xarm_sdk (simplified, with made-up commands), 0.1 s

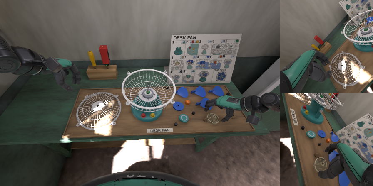R 399 -376 890, 0 0 -100, 74 67 0, 70, tips 14 4 125, 24 89 125, 7 90 125, -10 40 66, -22 39 59. L 410 253 1090, 0 0 -100, -98 22 0, 23, tips 15 -28 124, 24 -66 125, 7 -65 126, -10 -40 66, -21 -39 60. Base. Head 0 49. Camera 88 0 1424, 64 0 -77, 0 -100 0
right.set_servo_cartesian([398.7, -375.5, 890.4, 180.0, -0.1, 132.2])
right.set_gripper_position(621)
right.move_thumb(14.4, 4.2, 124.7)
right.move_index(23.7, 89.1, 125.3)
right.move_middle(6.8, 89.6, 125.1)
right.move_ring(-10.1, 40.3, 65.9)
right.move_little(-21.5, 39.0, 59.5)
left.set_servo_cartesian([409.9, 253.3, 1090.2, -180.0, 0.1, -102.8])
left.set_gripper_position(202)
left.move_thumb(14.9, -27.9, 124.1)
left.move_index(23.7, -66.0, 125.4)
left.move_middle(6.5, -65.4, 125.5)
left.move_ring(-10.0, -40.3, 65.9)
left.move_little(-21.5, -38.7, 59.8)
base.move(0.0, 0.0, 0.0)
head.move(0.0, 48.7)

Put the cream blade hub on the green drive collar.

right.set_servo_cartesian([396.7, -382.6, 883.4, 180.0, -0.2, 132.8])
right.move_thumb(14.5, 4.3, 124.7)
right.move_index(23.7, 89.0, 125.2)
right.move_middle(6.8, 89.8, 125.1)
right.move_ring(-10.2, 39.7, 66.1)
right.move_little(-21.0, 39.0, 59.2)
left.set_servo_cartesian([410.0, 253.8, 1090.0, -180.0, 0.1, -102.8])
left.set_gripper_position(199)
left.move_thumb(15.0, -28.3, 124.0)
left.move_middle(6.5, -65.0, 125.5)
left.move_ring(-10.0, -40.9, 65.7)
left.move_little(-21.2, -38.6, 59.1)
